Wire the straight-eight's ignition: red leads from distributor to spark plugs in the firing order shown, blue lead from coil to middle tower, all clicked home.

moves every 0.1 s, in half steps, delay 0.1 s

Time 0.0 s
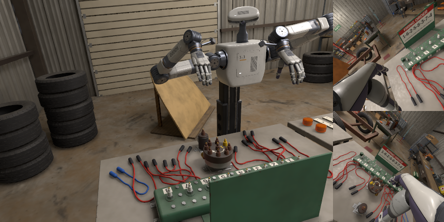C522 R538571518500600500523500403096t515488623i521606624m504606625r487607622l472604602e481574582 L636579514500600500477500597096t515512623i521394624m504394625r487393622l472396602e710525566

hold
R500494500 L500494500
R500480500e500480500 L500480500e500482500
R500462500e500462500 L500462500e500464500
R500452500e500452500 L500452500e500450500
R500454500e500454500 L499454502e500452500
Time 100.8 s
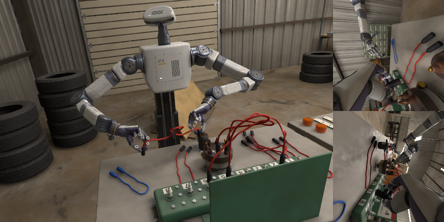C522 R461629464548546425586491550013t515532624i524560625m506559626r490543556l478541551e370599551 L528626490502559420600504505013t514466624i524439625m507438626r490457556l478458551e619593574

R555484402471506490500 L532476470460498497500
R564486394474504493500e585556434 L527478460460498497500
R567486394477504493500t502520493i498490497m499489495e590544428 L522482450460498497500
R564486394478504494500t503523492i498489496m499488494 L516488442462498498500
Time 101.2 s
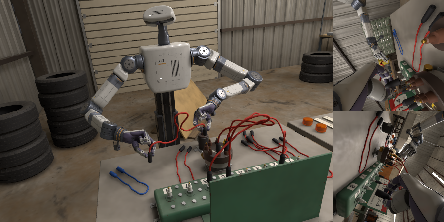C522 R471625444548529417587495549013t515532624i524560625m506559626r490543556l478541551e385610539 L533620483504537407600503505013t514466624i524439625m507438626r490457556l478458551e618598580

R563488398481504494500t503525490i498488495m500487493 L510492437463496497500
R550490416486504495500 L506496444470498498500t504479492i498511496m499511495
R536492441488502495500i497489496 L503496457479498497500t504480493i498510497
R518496468t504523492i497490497 L501498477m499510496
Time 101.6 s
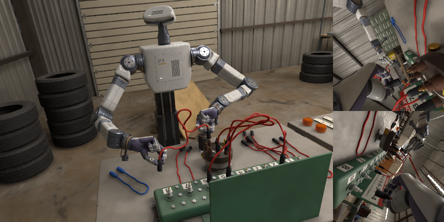C522 R480623428547519414588497547012t514532624i525559625m507559625r490543556l478541551e398614530 L534619472505519402600503506013t514466624i524439625m507438625r490457556l478458551e613606581

Rt503518494i498493498m498490495 L498498493494500500500t503481494i498509497
Ri499492497
L499500502
Rm500490496
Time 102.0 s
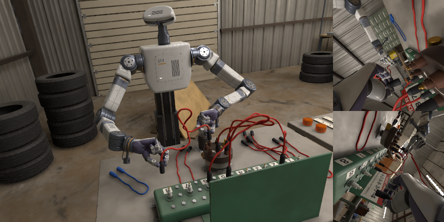C522 R482623425547517413588497547012t514532624i524560625m505559625r490543556l478541551e403615527 L534618471505515401600503506013t514466625i524439625m506438626r490457556l478458551e610608580

R500500500
R504500495 L500500500500500503500
R510502482501502498500 L500502497500498506500
R521508468504502498500 L501510493501498508500
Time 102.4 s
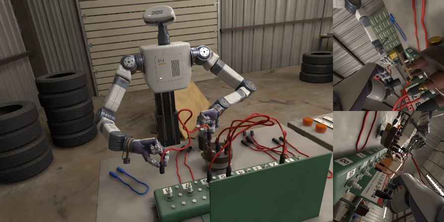C522 R482623425547517413588497547013t514532624i525560625m506559625r490543556l478541551e403615527 L534618471505515401600504506013t514466625i524439625m506438626r490457556l478458551e610608580

R527520457505502497500 L502522489499498513500
R526530459505500497500e549496469 L504532490501498514500
R515540474e537502482 L502536494
R505540491e522506496 L501532498
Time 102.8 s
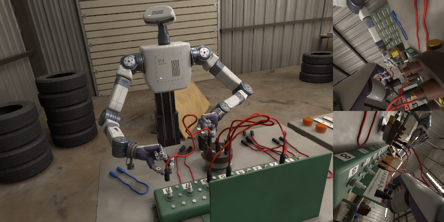C522 R486627417547519414588494546012t514532624i525560625m506559625r490543556l478541551e411615522 L535623469505517402599512508013t514466625i524439625m506438626r490457556l478458551e607613582

R500538500501502498500 L499524502
R499530502t504518494 L499516502
R500524500 L500514500
R500518500 L500514500
